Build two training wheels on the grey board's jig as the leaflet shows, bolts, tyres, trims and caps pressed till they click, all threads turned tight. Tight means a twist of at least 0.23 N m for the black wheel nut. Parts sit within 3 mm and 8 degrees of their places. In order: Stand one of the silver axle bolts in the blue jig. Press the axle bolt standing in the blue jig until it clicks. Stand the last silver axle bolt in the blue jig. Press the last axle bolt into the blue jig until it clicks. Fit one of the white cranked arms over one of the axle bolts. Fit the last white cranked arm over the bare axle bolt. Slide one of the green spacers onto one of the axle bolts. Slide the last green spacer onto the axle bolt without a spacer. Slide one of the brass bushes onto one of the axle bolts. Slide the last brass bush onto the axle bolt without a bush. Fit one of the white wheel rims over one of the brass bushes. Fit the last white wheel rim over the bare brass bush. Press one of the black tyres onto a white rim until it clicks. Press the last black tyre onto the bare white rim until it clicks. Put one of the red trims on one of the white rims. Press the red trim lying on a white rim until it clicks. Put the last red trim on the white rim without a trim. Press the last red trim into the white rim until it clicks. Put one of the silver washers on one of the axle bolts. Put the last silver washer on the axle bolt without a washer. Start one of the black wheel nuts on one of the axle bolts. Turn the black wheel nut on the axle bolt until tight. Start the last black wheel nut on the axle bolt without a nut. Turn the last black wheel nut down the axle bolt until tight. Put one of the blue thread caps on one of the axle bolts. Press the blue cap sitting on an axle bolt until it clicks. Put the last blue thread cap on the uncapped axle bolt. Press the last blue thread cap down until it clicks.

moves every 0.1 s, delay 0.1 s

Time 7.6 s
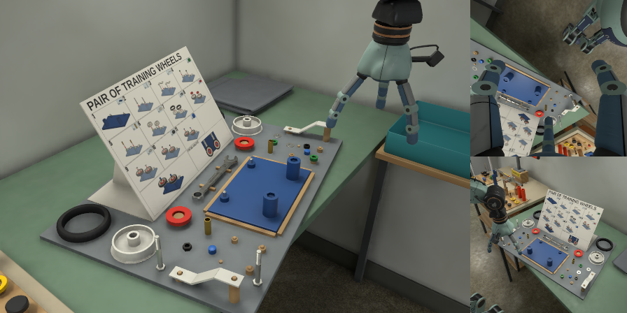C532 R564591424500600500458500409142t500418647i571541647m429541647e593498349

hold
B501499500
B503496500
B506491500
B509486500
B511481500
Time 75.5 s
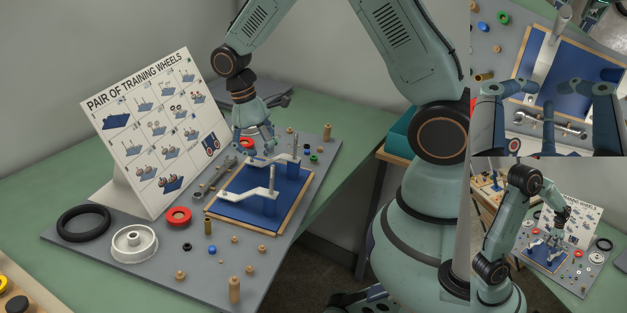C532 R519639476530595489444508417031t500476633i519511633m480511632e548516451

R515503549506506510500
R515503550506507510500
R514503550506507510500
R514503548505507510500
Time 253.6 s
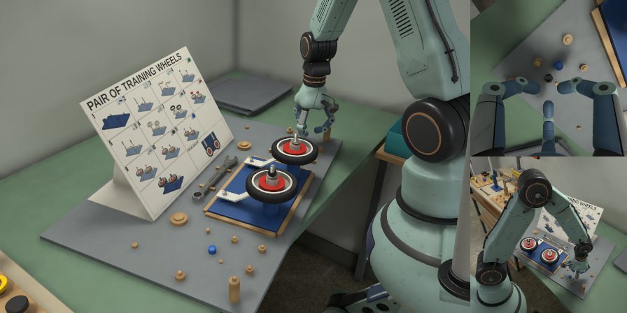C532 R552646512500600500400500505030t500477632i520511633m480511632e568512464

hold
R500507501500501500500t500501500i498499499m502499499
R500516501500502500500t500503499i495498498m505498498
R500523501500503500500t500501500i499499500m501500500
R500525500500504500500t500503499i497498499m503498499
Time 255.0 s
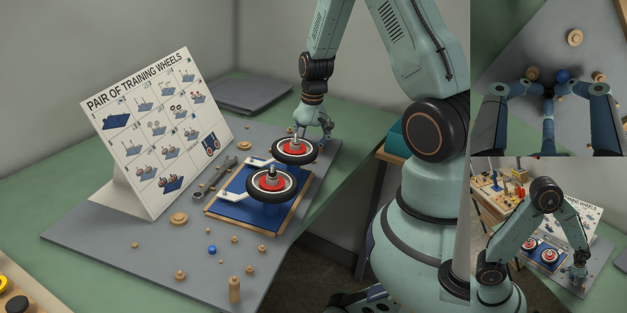C532 R552658513500600500400500510018t500484632i515509633m485508633e564520472

Rt500500499i499499499m501500499
Rt500501498i496498497m504498497
Rt500503497i493497495m506496495
Rt500504497i493496495m507496495
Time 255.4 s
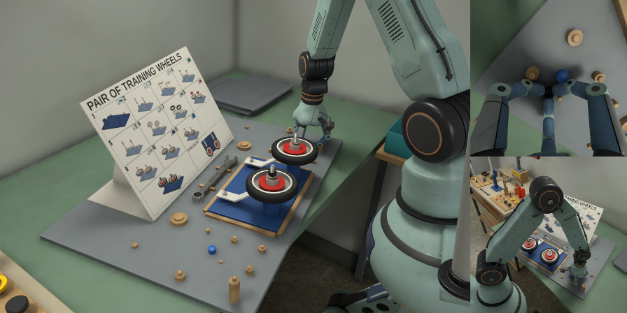C532 R552658513500600500400500510015t500485632i513507633m487507633e564520472

Rm506497496
Rt500504498
hold
hold
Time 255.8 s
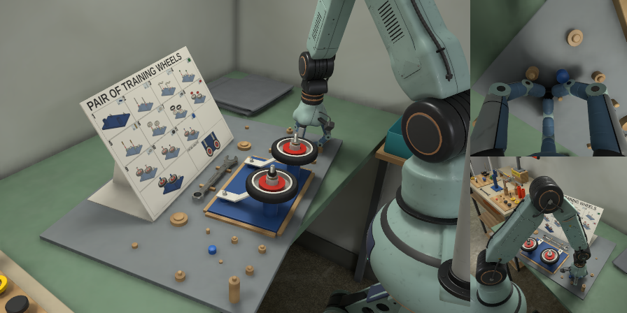C532 R552658513500600500400500510013t500485631i512507632m487506632e564520472

R500492500
R499482499500499500500
R498471496500494500500
R496464491500486500500
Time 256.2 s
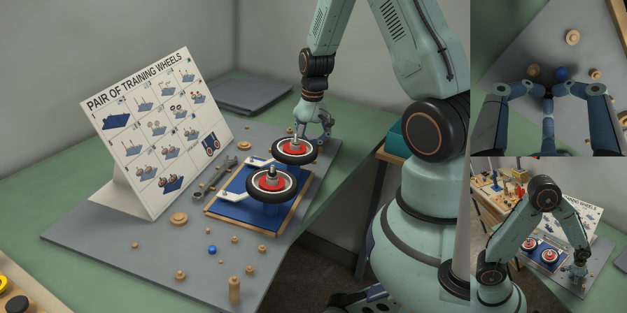C532 R552655513500600500400500509013t500485632i512507632m487506632e565517470

R494467483500475500500
R492475477500466499500
R490480475499462499500
R490481475499461500500
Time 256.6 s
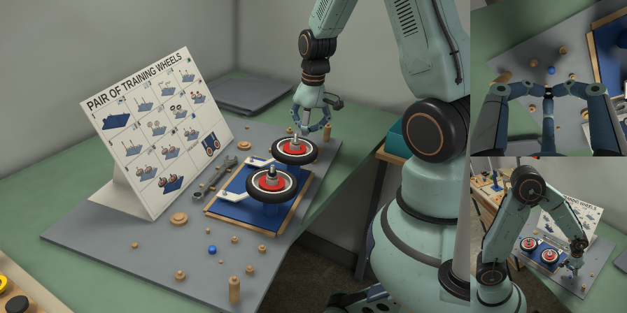C532 R549641506500600501403500475013t500485632i512507632m487506632e568509457

R490480475500461500500
R491480475500461500500
R491481475499461500500
R490481475499461500500
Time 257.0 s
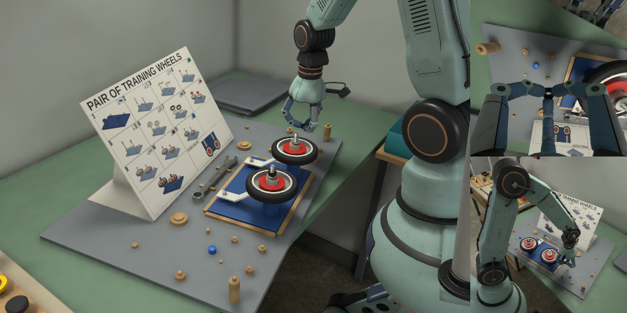C532 R545633495500600501434500425013t500485632i512507632m487506632e572503445

R490480474500461500500
R490480474500461500500
R490480475500461500500
R491481475499461499500
